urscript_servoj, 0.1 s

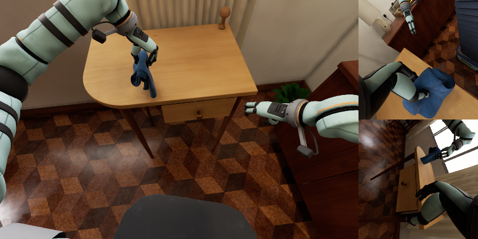R joints 44 76 -48 131 67 -48 13, 447 -176 205, 32 -3 -95, 40 91 11, 47, tips 13 10 104, 18 69 105, 4 69 105. L joints 71 53 -41 87 124 -104 -8, 549 182 280, -2 21 -98, -10 97 21, 9, tips 15 -18 105, 18 -41 105, 3 -39 106. Torso joints 195. Base. Camera 163 11 650, 48 9 -87, 14 -99 -3
servoj([0.7759, 1.3182, -0.8346, 2.2842, 1.1653, -0.8409, 0.2335]) # right
rq_move(107) # right
set_thumb([0.013, 0.010, 0.104]) # right
set_index([0.018, 0.069, 0.105]) # right
set_middle([0.004, 0.069, 0.105]) # right
servoj([1.2310, 0.9188, -0.7196, 1.5161, 2.1728, -1.8194, -0.1340]) # left
rq_move(226) # left
set_thumb([0.015, -0.018, 0.105]) # left
set_index([0.018, -0.041, 0.105]) # left
set_middle([0.003, -0.039, 0.106]) # left
set_torso([0.195])
set_base([0.000, 0.000, 0.0000])

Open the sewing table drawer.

servoj([0.7286, 1.2060, -0.8552, 2.2716, 0.9633, -0.8289, 0.1730]) # right
set_thumb([0.013, 0.009, 0.104]) # right
rq_move(255) # left
set_thumb([0.017, -0.058, 0.087]) # left
set_index([0.014, -0.016, 0.090]) # left
set_middle([0.005, -0.027, 0.098]) # left
